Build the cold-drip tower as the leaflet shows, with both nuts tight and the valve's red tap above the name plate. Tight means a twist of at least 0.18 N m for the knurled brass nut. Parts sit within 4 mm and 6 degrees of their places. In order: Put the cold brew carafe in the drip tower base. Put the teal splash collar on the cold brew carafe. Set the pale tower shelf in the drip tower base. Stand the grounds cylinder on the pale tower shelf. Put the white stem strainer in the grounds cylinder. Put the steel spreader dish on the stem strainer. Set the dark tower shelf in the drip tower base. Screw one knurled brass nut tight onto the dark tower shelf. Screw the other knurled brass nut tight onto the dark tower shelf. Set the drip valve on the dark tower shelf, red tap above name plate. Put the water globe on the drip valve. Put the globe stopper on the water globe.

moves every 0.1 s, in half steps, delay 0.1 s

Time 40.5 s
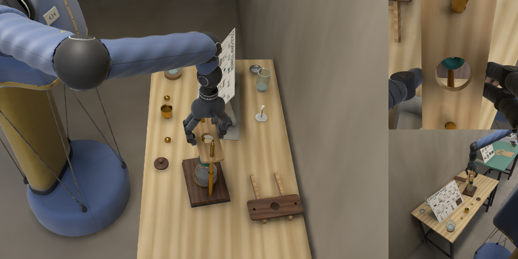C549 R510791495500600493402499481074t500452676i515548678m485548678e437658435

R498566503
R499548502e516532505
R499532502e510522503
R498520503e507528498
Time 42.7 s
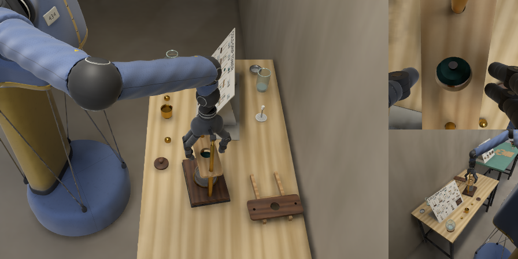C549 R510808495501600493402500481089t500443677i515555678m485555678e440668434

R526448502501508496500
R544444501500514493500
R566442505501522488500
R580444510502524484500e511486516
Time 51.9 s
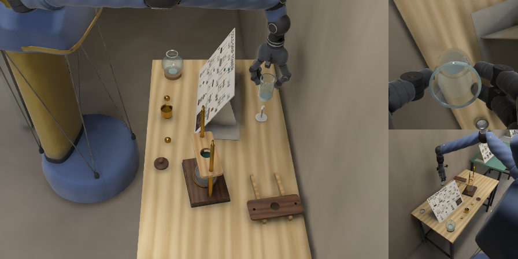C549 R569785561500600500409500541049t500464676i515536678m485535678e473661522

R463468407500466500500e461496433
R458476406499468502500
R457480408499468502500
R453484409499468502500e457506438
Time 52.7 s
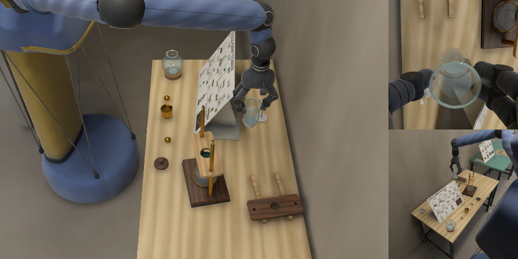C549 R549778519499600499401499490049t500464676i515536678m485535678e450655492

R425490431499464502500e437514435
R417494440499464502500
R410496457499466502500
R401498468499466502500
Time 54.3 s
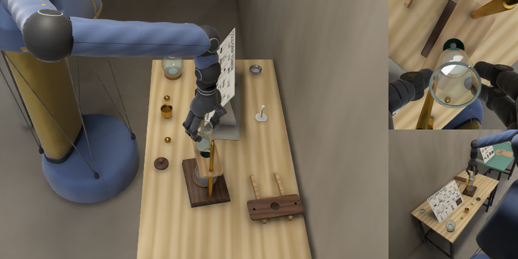C549 R509782494499600499422499437049t500464676i515536678m485535678e412657463

R507510488
R501510498
R499510502e503526492
R498510503e503536490
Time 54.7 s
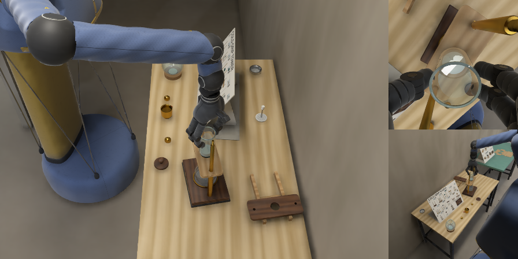C549 R510785493499600499422499437049t500464676i515536678m485535678e413659463

R496516502e503532492
R499518502
R499516502
R499506504
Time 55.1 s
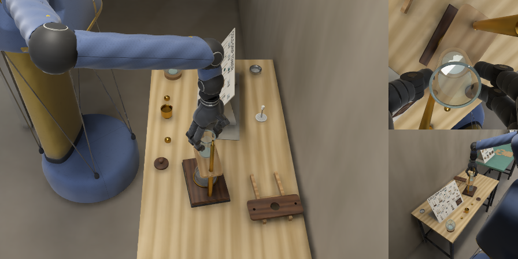C549 R510789492499600499422499437049t500464676i515536678m485535678e413664461

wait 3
Rt500512497i500489498m500490498
Rt500501500i500499500m500499500
Rt500499500i500501500m500501500
Rt500498500i500503500m500503500
Rt500497500i500504500m500504500
Rt500493500i500507500m500507500
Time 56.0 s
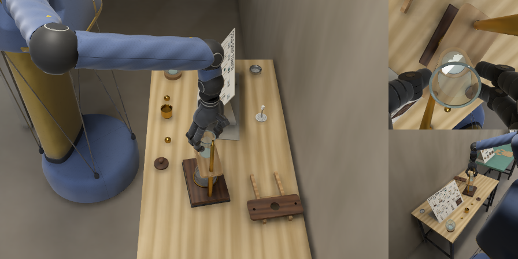C549 R510789493499600499422499437055t500461676i515539678m485538678e414665461

Ri500505500
Rm500504500
Rm500501500
hold
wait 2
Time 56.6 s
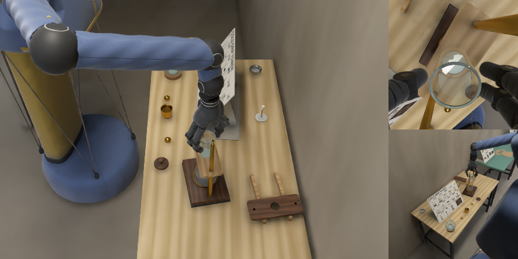C549 R510789493499600499422499437066t500455676i515543678m485543678e413665461

R498476503
R499456504500500497500
R504442505498502493500
R507442508494504491500t500504500i500496500m500496500
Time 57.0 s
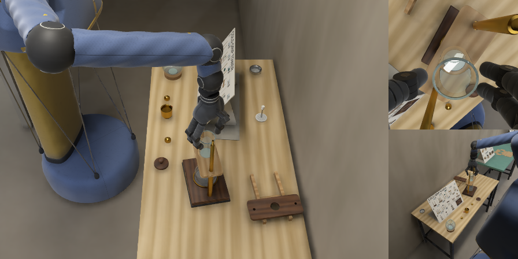C549 R511782493502600498422501438066t500455676i515543678m485543678e410662460

R518446516492504484500t500512500i500488500m500488500
R532458527491506478500m500488500
R554478541492506477500t500512500i500488500m500488500e516494509
R575498554495506476500t500504500i500498500m500498500e538498519
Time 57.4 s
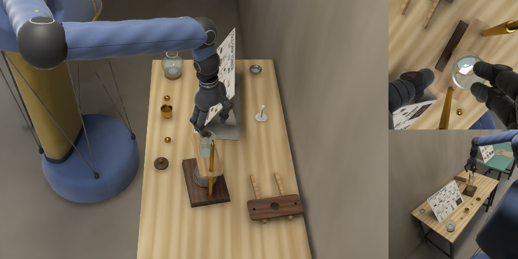C549 R517774497514599493420507441046t500465676i515534678m485534678e408660460

R584510561497506478500t500506499i500495499m500495499
R581516561497504480500t500503500i500497500m500496500
R581520561499504482500t500504500i500495500m500495500
R583522560500504480500t500503500i500496500m500496500
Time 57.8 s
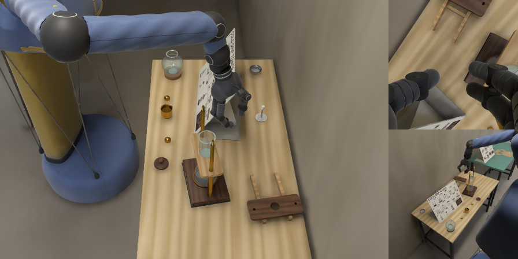C549 R536776509528595490420518443034t500471676i515528678m485528678e420660466

R581526561499504482500t500505499i500497499m500496499
R580528563499504484500t500513496i500490497m500489497e567524541
R579530567501504486500t500502500i500498500m500497500e569526545
R575532569501502488500t500507498i500494499m500494499e568530546
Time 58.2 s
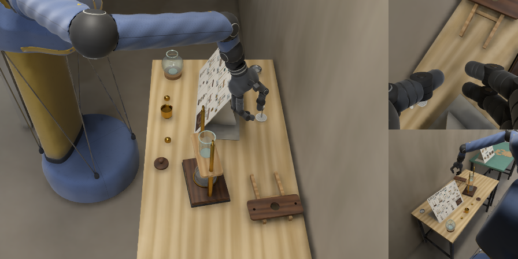C549 R555783522538592488420527446019t500480674i515522676m485521677e435664475

R567538571503500492500t500493503i500504502m500505502e568536549
R559544575502500497500e571538556
R550550580503500502500e573538565
R537556583504498511500
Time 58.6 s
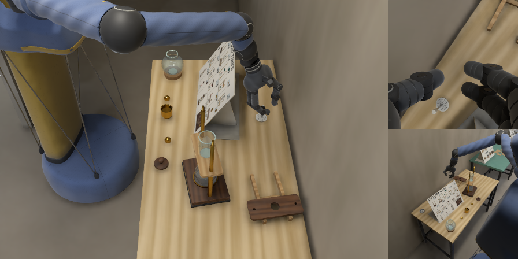C549 R571794540540591490420529447027t500475677i515524678m485524678e454671491

R522560584507496518500m500501500
R509560584508494523500
R501562586507494528500
R497558588506496529500
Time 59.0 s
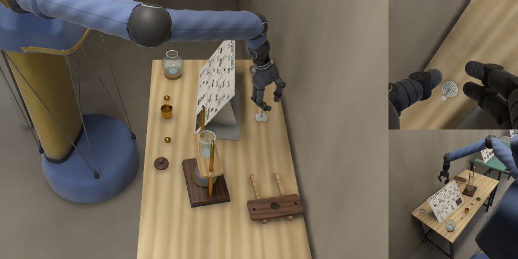C549 R574808559524597496418518446028t500474677i515524678m485524678e469680507

R494550591504498531500
R489544587504498531500
R489540564503500522500
R492534537500500513500
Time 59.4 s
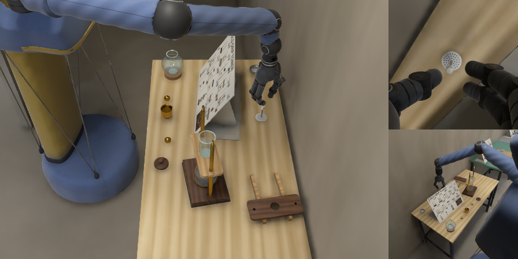C549 R572819576503600500416502445028t500474677i515525678m485525678e481689526

R495518514
R499504504
hold
hold
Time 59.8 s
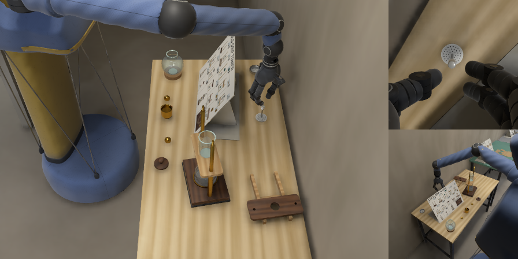C549 R571822578500600500417500445028t500474677i515525678m485525678e482691529

R498496503
hold
R498510503
R498532509
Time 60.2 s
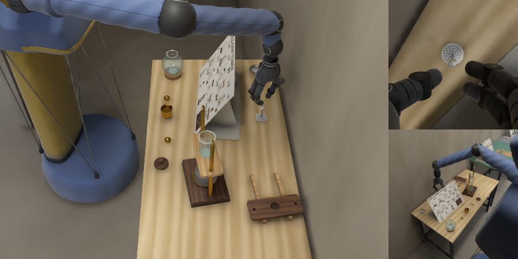C549 R571823578500600500417500445028t500474677i515525678m485525678e482692530

R498548509e510532523
R499546504e508534519
R499532502e507528510
R496514502e504518505
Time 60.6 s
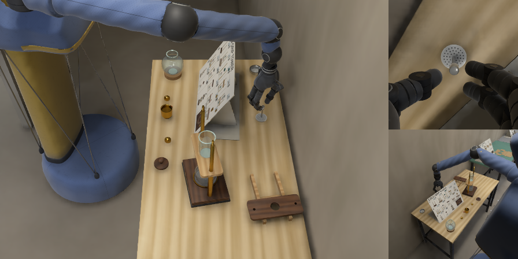C549 R571832579500600500417500445028t500474677i515525678m485525678e484696532

hold
hold
Rt500506500i500495500m500495500
hold
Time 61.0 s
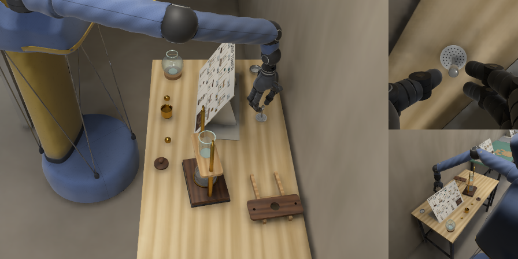C549 R571833579500600500417500445027t500475677i515524678m485524678e484698532

Rt500506500i500495500m500495500
Rt500506500i500495500m500495500
Rt500506500i500495500m500495500
Rt500506500i500495500m500495500
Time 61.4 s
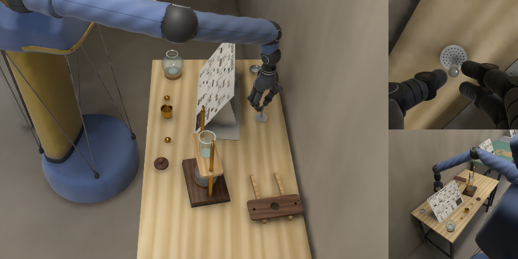C549 R571833579500600500417500445014t500482677i515518678m485518678e484698532

Rt500506500i500495500m500495500
Rt500503500i500495500m500495500
Rt500500499i500500499m500495500
Ri500500499m500494500
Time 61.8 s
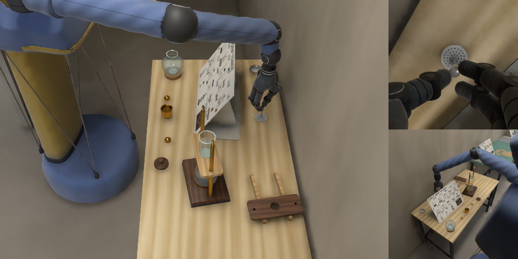C549 R571833579500600500417500445006t500486677i515515679m485512678e484698532

Rt500502499i500498499m500498500
Rt500506499i500495499m500499499
Rt500509497i500493498m500498498
Ri500493498
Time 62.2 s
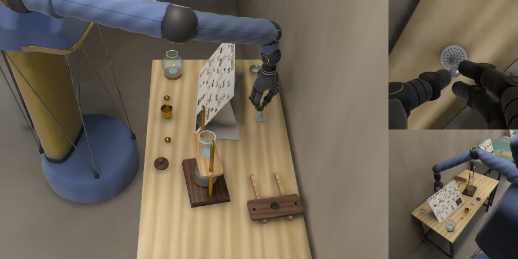C549 R571833579500600500417500445002t500487677i515516678m485509677e484698532

Rt500506498
Ri500492498
hold
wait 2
R499474492
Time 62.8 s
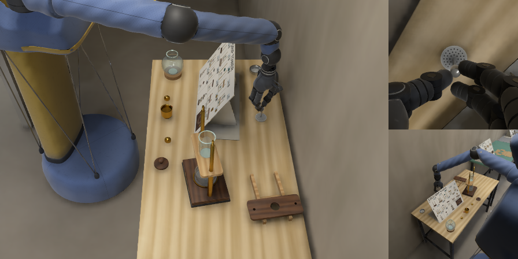C549 R571833579500600500417500445001t500488677i515516679m485508677e484698532

R500448477
R501430456
R500426437
R499428424
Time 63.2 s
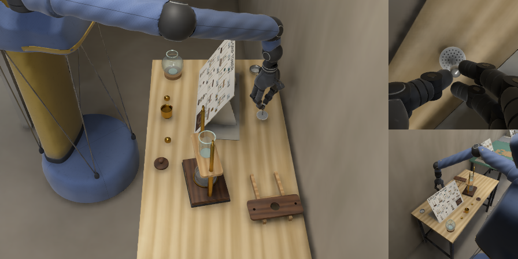C549 R571824574501600500417500445001t500488677i515516679m485508677e481692527

R497432420
R490434420
R483432422499502502500
R473432427
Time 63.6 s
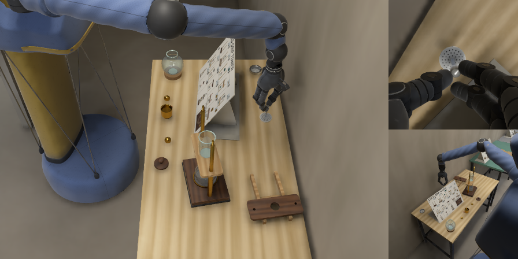C549 R571809556501600500417501445001t500488677i515516679m485507677e475682516

R465430431498502503500
R454432435496502502500e462454457
R446434442496502502500
R439432444496502502500
